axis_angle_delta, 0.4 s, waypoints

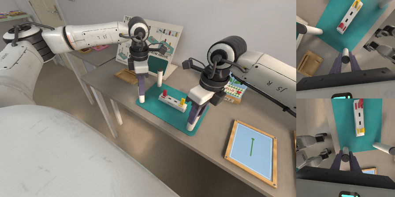R 449 60 80, 0 0 -100, 95 -30 0, 27. L 451 319 80, 0 0 -100, -71 -70 0, 27. Base. Camera 134 47 468, 55 41 -73, 59 -81 0

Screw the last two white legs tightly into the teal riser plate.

right position: 0.2 0.0 0.0; rotation: 0.00 0.00 -1.00 47.5; gripper: 2.2
left position: 0.0 0.0 -0.2; rotation: 0.00 0.00 -1.00 48.1; gripper: 2.2
